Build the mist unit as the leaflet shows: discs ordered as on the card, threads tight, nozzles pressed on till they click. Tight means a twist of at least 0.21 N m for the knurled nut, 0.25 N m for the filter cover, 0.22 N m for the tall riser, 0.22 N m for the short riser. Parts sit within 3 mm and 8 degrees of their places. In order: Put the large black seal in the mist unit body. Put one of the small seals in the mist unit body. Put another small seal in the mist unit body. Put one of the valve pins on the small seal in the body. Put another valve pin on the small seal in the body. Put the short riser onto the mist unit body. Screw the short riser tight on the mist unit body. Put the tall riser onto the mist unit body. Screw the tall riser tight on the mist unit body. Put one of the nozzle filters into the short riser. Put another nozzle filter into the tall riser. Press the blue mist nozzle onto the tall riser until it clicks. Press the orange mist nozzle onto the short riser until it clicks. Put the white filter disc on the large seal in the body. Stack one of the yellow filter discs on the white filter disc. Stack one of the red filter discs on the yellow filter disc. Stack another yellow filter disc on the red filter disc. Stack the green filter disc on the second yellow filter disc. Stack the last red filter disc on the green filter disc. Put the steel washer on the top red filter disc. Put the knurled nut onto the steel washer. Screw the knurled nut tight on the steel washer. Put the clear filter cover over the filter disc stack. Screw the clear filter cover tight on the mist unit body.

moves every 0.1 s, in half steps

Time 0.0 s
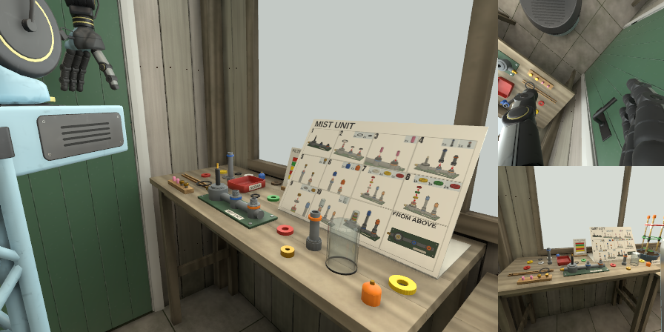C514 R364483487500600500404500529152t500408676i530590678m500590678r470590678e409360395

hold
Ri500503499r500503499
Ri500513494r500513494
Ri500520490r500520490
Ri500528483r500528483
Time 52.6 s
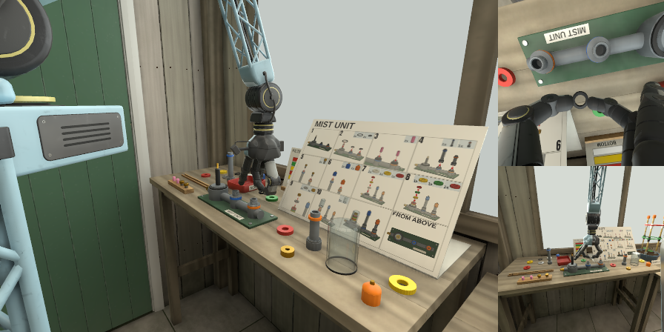C514 R509565442500600501470500595021t500476658i530613667m500520660r470610668e469391417

R450464495498596499500r500502499
R448474493498600499500i500505496r500503498
R444482492498598499500e422484531
R444486493500594500500i500504497r500502499e424488530
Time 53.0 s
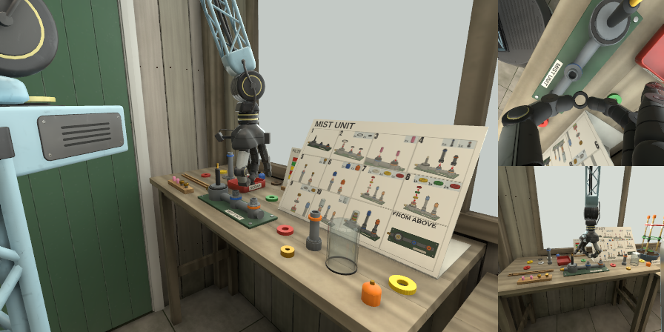C514 R497559440501600500542500591021t500476658i530614666m500520660r470612667e452385422

R450498495500574500500e445498527
R462512494498552501500r500501499e472506521
R480520497498526501500e494512515
R494518498e506512510
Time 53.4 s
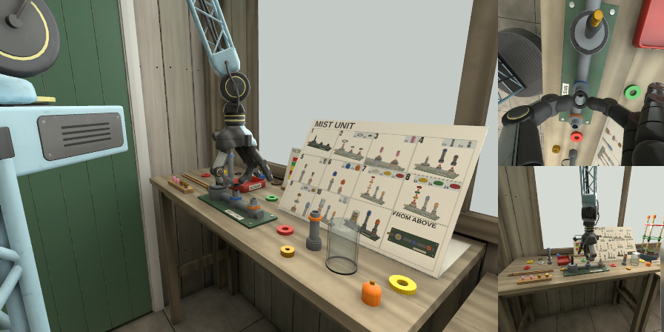C514 R489560439500600500576500566021t500476658i530618663m500520660r470613666e445386426

R498510499e507506504
Re504502501
R500500500
hold
hold
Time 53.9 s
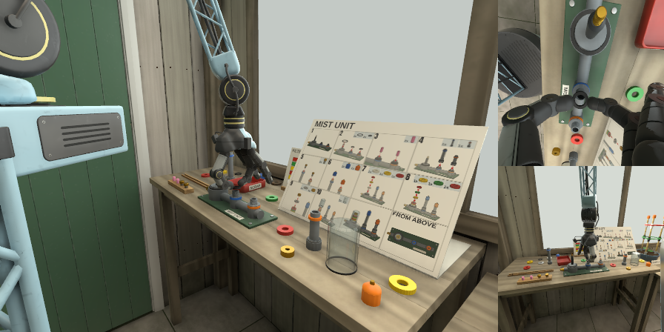C514 R489562439500600499575500566021t500476658i530618663m500520660r470613665e446387427

R499504502500502500500t500501500m500499500
R497508503t500499500m500499500
R497510503m500501500
R499508502
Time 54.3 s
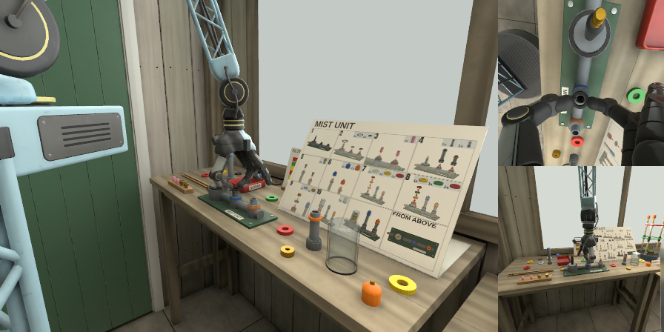C514 R488563440500600499576500565021t500475658i530618663m500520660r470613665e446388428

R499504502t500499500i500501499m500503500r500501499
R499504502i500504497r500506496
Ri500505496r500508494
R502502499i500505495r500508494
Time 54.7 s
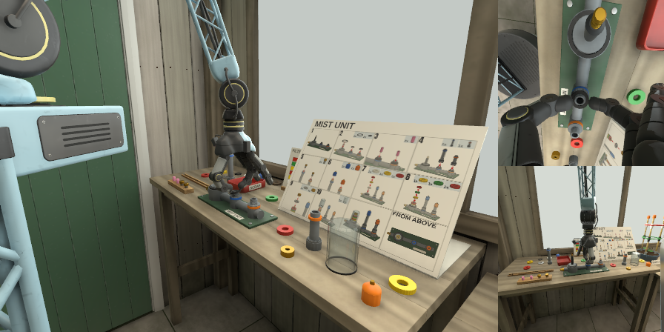C514 R488564440500600499576500565024t500475658i530621660m500523660r470619661e447388428

R503500497i500504496r500506496
R501500496i500504497r500504497
R499500498i500503497
R496502499i500504496
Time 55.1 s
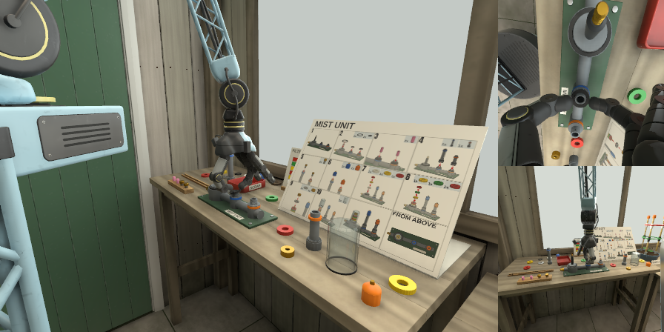C514 R489564440500600499576500565025t500475658i530623659m500523660r470625657e447388428

R498502501
R499504502
R502506501
R502510501
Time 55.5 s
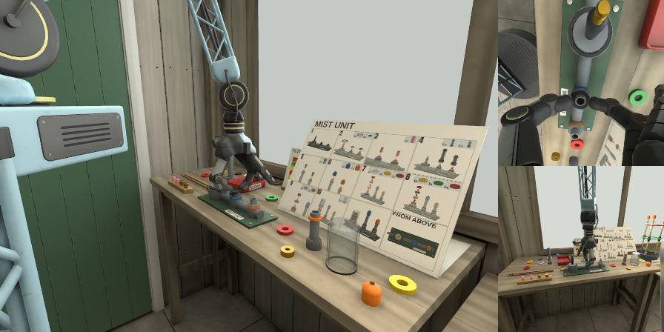C514 R489565440500600499576500565025t500475658i530625657m500523660r470625657e448389428

R500510500502500501500
R498510499
R501506498
hold
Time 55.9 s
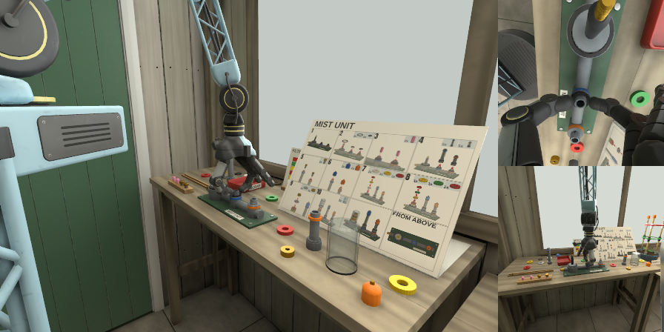C514 R489567440500600500576500565025t500475658i530625657m500523660r470625657e450390428

hold
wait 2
Rt500497501m500503500
Rt500494501m500505500
Rt500493501
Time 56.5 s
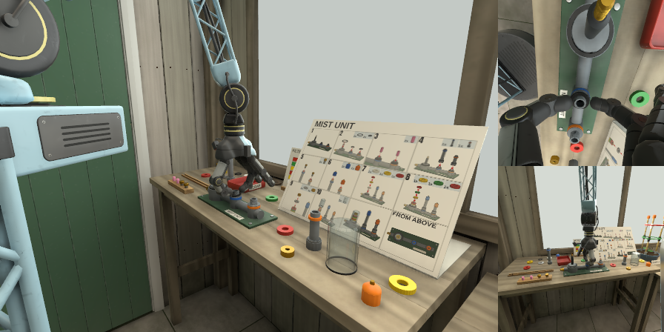C514 R489567440500600500576500565030t500472658i530625657m500526660r470625657e450390428

Rt500493501
Rt500497500
Rt500500499
Rt500502500
hold
R500494500
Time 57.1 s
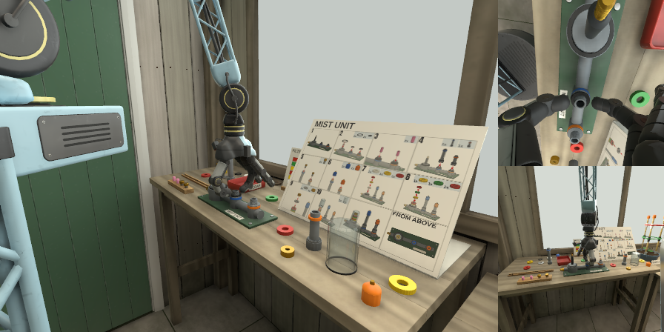C514 R489567440500600500576500565035t500470658i530625657m500528660r470625657e451390428

R500482500
R503470511
R510464540
R515462570
